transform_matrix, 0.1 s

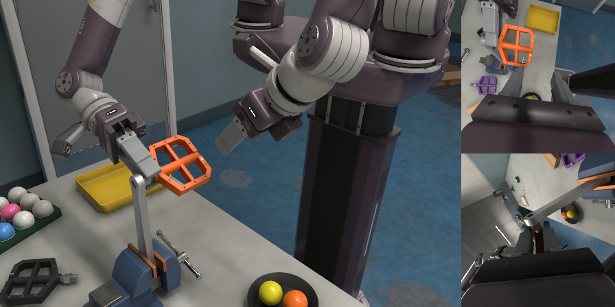R 530 19 254, -2 90 -43, -20 -42 -88, 23. L 413 103 314, 0 -64 -77, -100 0 0, 55. Base. Camera 816 496 614, -60 -62 -51, -72 69 1
right matrix: 0.980 -0.198 -0.022 0.530 -0.065 -0.423 0.904 0.019 -0.188 -0.884 -0.427 0.254; gripper: 0.023
left matrix: 0.004 -1.000 0.000 0.413 -0.766 -0.003 -0.642 0.103 0.642 0.003 -0.766 0.314; gripper: 0.055
base: 0.000 0.000 0.000

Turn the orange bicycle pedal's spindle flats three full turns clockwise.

right matrix: 0.968 -0.252 -0.004 0.530 -0.015 -0.074 0.997 0.018 -0.252 -0.965 -0.075 0.253; gripper: 0.000
left matrix: 0.003 -1.000 0.000 0.413 -0.766 -0.003 -0.643 0.104 0.643 0.002 -0.766 0.314
